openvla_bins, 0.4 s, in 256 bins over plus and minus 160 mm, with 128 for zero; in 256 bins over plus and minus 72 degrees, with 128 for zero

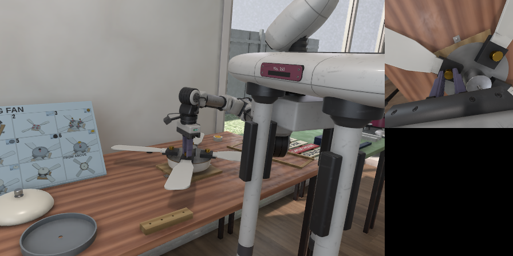R -20 96 1125, -5 97 25, -49 -24 84, 20. Base. Camera 490, 4 -97 -25

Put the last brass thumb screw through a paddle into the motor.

128 129 128 128 128 128 28 128 128 128
